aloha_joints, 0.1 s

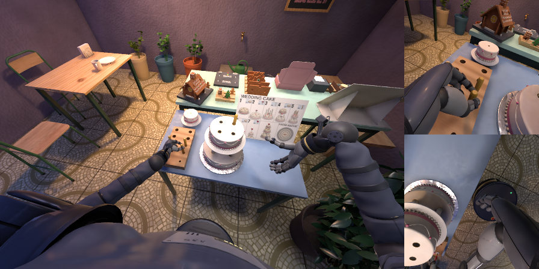R joints 25 43 -20 113 74 -100 144, 465 -184 304, 17 86 -48, -18 -45 -88, 96, tips 15 -28 114, 21 121 114, 4 122 116, -13 122 112, -29 118 91. L joints -4 36 -27 100 -14 -31 116, 524 233 120, 51 -56 -65, -74 -67 0, 3, tips 15 -35 124, 16 -61 125, 6 -44 67, -10 -40 59, -21 -40 54. Torso joints 799. Base. Head 13 52. Camera 124 17 784, 60 14 -78, 22 -97 0
[-0.069, 0.636, -0.468, 1.751, -0.241, -0.541, 2.023, 0.03, 0.015, -0.035, 0.124, 0.016, -0.061, 0.125, 0.006, -0.044, 0.067, -0.010, -0.040, 0.059, -0.021, -0.040, 0.054, 0.438, 0.753, -0.346, 1.979, 1.286, -1.737, 2.515, 1.00, 0.015, -0.028, 0.114, 0.021, 0.121, 0.114, 0.004, 0.122, 0.116, -0.013, 0.122, 0.112, -0.029, 0.118, 0.091, 0.799, 0.000, 0.000, 0.000, 0.227, 0.902]

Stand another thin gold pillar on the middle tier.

[-0.045, 0.712, -0.487, 1.873, -0.168, -0.645, 2.023, 0.00, 0.016, -0.042, 0.122, 0.016, -0.055, 0.123, 0.006, -0.044, 0.065, -0.010, -0.041, 0.059, -0.021, -0.040, 0.053, 0.440, 0.753, -0.346, 1.980, 1.287, -1.739, 2.517, 1.00, 0.015, -0.028, 0.114, 0.021, 0.120, 0.115, 0.004, 0.122, 0.116, -0.013, 0.122, 0.112, -0.029, 0.118, 0.091, 0.799, 0.000, 0.000, 0.000, 0.226, 0.902]
